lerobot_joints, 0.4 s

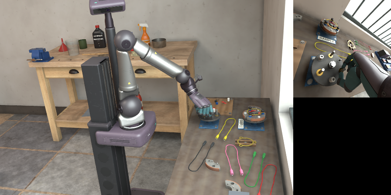R joints 47 7 73 128 -60 43 97, 426 72 53, 0 0 -100, 88 -48 0, 5, tips 18 32 107, 18 60 108, 7 45 64, -10 43 57, -22 41 52. Torso joints 570. Base. Camera 662 -1427 829, -31 87 -39, 95 29 -10
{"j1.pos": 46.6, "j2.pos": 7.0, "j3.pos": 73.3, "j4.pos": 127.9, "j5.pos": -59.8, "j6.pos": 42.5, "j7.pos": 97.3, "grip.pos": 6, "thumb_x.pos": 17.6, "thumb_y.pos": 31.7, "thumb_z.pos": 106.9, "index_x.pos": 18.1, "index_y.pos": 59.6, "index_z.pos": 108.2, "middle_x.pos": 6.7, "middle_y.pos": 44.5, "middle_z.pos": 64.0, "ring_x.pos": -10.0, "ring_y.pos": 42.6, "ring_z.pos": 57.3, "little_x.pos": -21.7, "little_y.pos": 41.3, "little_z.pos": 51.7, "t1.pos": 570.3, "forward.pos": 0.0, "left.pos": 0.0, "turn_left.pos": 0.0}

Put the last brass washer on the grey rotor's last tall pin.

{"j1.pos": 43.4, "j2.pos": 9.9, "j3.pos": 71.3, "j4.pos": 128.6, "j5.pos": -64.3, "j6.pos": 43.8, "j7.pos": 101.6, "grip.pos": 10, "thumb_x.pos": 17.7, "thumb_y.pos": 27.7, "thumb_z.pos": 107.0, "index_x.pos": 18.1, "index_y.pos": 63.6, "index_z.pos": 108.1, "middle_x.pos": 6.7, "middle_y.pos": 44.6, "middle_z.pos": 64.0, "ring_x.pos": -10.5, "ring_y.pos": 42.1, "ring_z.pos": 57.0, "little_x.pos": -21.3, "little_y.pos": 41.3, "little_z.pos": 51.6, "t1.pos": 570.3, "forward.pos": 0.0, "left.pos": 0.0, "turn_left.pos": 0.0}
